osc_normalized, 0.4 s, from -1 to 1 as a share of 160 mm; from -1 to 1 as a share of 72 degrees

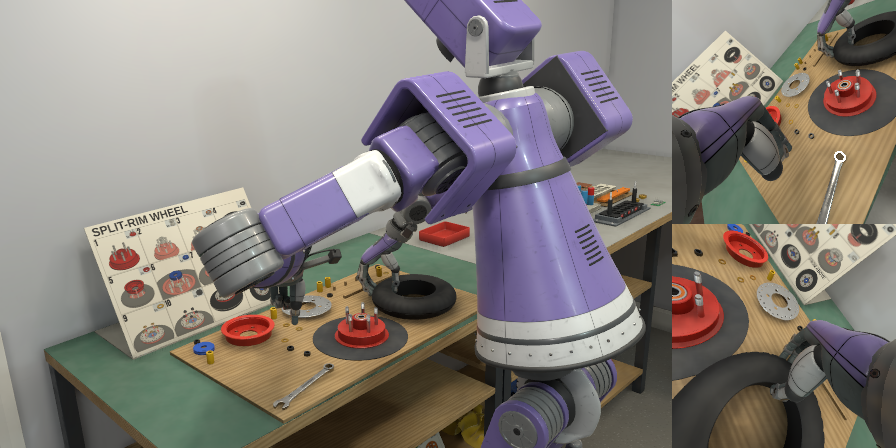R 442 -153 45, -13 -7 -99, 86 49 -14, 42, tips 15 19 124, 21 75 125, 4 76 125, -12 72 121. L 357 196 122, 0 0 -100, -86 51 0, 0, tips 21 -45 80, 18 -47 124, 6 -44 74, -10 -40 66. Base. Camera -591 967 709, 69 -65 -31, -70 -71 -5

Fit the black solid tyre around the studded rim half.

[0.002, 0.013, 0.150, 0.000, 0.000, 0.000, 0.46, 0.020, 0.092, -0.067, -0.003, -0.074, -0.031, 0.004, -0.044, -0.010, 0.000, -0.044, -0.012, 0.000, 0.000, 0.000, 0.000, 0.000, 0.000, 1.00, 0.000, 0.000, 0.000, 0.000, 0.000, 0.000, 0.000, 0.000, 0.000, 0.000, 0.000, 0.000, 0.000, 0.000, 0.000]
